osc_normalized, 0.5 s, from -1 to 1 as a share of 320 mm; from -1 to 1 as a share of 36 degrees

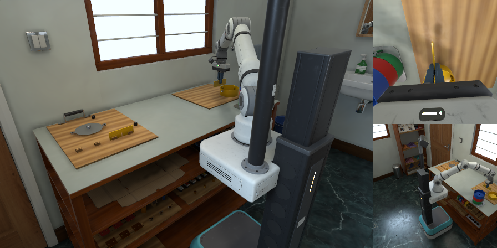R 625 -369 125, 0 0 -100, 100 6 0, 2. Base. Camera -453 713 541, 72 -54 -43, -60 -80 -1

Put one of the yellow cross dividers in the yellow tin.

[0.041, -0.300, -0.065, 0.000, 0.000, 0.000, 1.00, 0.000, 0.000, 0.000]
